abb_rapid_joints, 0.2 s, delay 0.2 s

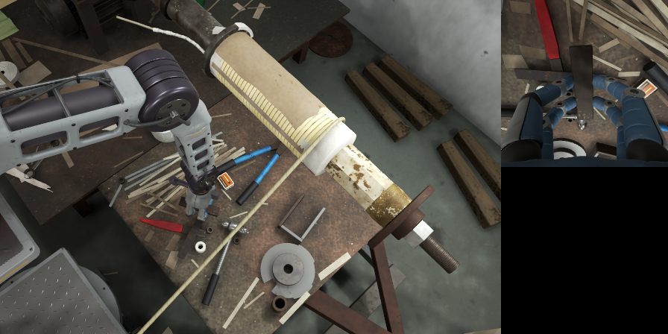R joints 9 99 79 -1 5 -39, 605 -75 83, -5 1 -100, 85 52 -4, 22, tips 19 -20 146, 18 17 145, -18 19 145, -18 -19 145. Torso joints 584. Camera 379 -470 1321, 31 29 -90, 75 -66 5
MoveAbsJ [9.5,99.2,78.9,-1.3,4.9,-39.4], vmax, fine, tool0;
g_MoveTo 21.8;
Set_thumb [18.6,-20.4,145.6];
Set_index [18.4,17.4,145.4];
Set_middle [-18.4,18.6,145.0];
Set_ring [-18.4,-19.2,145.3];
Set_torso [584.2];

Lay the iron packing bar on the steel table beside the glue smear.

MoveAbsJ [8.3,98.2,80.7,-0.6,4.2,-38.9], vmax, fine, tool0;
g_MoveTo 6.8;
Set_thumb [18.6,0.6,136.5];
Set_index [18.4,-12.3,130.1];
Set_middle [-18.4,-10.5,130.9];
Set_ring [-18.4,9.7,131.5];
